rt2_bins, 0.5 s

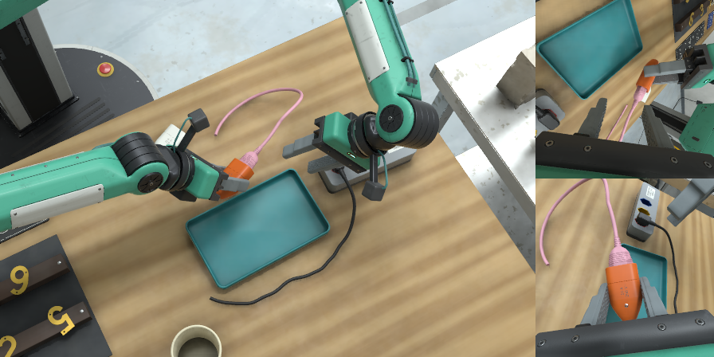R 612 102 116, 28 62 -73, 89 12 44, 42. L 673 202 167, -45 -48 -75, -59 -47 65, 50. Camera 953 -187 1249, -25 28 -93, 64 76 6

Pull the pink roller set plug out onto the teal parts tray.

0 156 138 130 128 78 183 180 126 115 119 120 131 117 139
